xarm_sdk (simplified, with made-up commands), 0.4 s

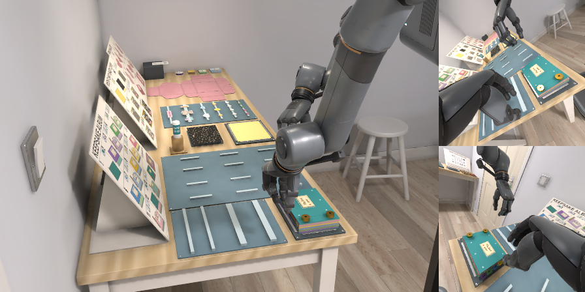R 384 -30 151, -9 33 -94, 67 72 19, 30, tips 17 24 124, 26 70 124, 6 70 125, -13 40 67. L 439 191 120, -1 0 -100, -30 95 0, 30, tips 17 -24 123, 26 -70 125, 6 -70 124, -13 -41 67. Base. Camera 515 1028 649, 7 -90 -42, -100 -6 -3
right.set_servo_cartesian([384.2, -30.2, 151.0, 168.6, -16.4, 140.2])
right.set_gripper_position(263)
right.move_thumb(16.9, 23.5, 123.8)
right.move_index(25.6, 69.8, 124.5)
right.move_middle(5.6, 69.7, 124.9)
right.move_ring(-13.1, 40.3, 66.5)
left.set_servo_cartesian([438.9, 190.6, 120.3, 180.0, -0.7, -162.7])
left.set_gripper_position(264)
left.move_thumb(16.8, -23.6, 123.2)
left.move_index(25.6, -69.7, 124.6)
left.move_middle(5.6, -70.1, 124.2)
left.move_ring(-13.1, -40.6, 66.7)
base.move(0.0, 0.0, 0.0)

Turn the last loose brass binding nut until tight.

right.set_servo_cartesian([383.5, -29.0, 150.9, 168.7, -16.3, 140.2])
right.set_gripper_position(266)
right.move_thumb(17.0, 23.6, 123.9)
right.move_index(25.7, 69.0, 124.4)
right.move_middle(5.6, 69.4, 124.9)
right.move_ring(-13.3, 40.1, 65.8)
left.set_servo_cartesian([437.7, 192.3, 119.4, 179.9, -0.7, -162.7])
left.set_gripper_position(262)
left.move_thumb(16.5, -23.7, 123.2)
left.move_index(25.3, -69.4, 125.0)
left.move_middle(5.6, -69.4, 124.2)
left.move_ring(-13.3, -40.6, 66.1)
